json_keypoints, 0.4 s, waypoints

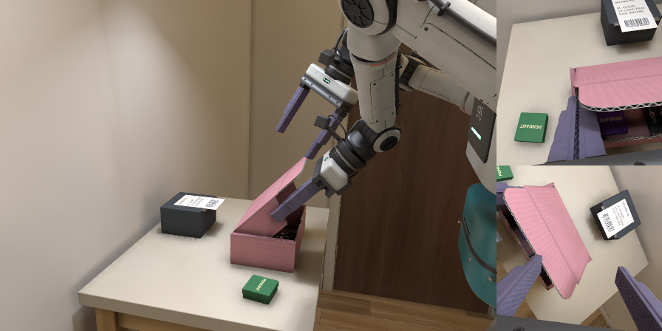R 488 -149 1077, 48 7 -87, 79 -46 40, 100. L 476 -7 947, 69 10 -72, 16 -99 1, 2. Base. Camera 252 698 1258, 37 -89 -27, -92 -39 2
{"right": {"points": [430.2, -158.0, 1181.9, 440.4, -121.8, 1053.1, 535.8, -176.6, 1101.2]}, "left": {"points": [393.8, -19.8, 1033.9, 477.9, -18.2, 947.6, 474.3, 3.4, 947.3]}, "base": [0.0, 0.0, 0.000]}

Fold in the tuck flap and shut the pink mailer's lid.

{"right": {"points": [439.5, -156.4, 1172.5, 449.6, -120.3, 1043.7, 545.1, -174.9, 1091.9]}, "left": {"points": [393.7, -19.6, 1033.9, 479.2, -26.0, 947.8, 473.0, 11.4, 947.2]}}
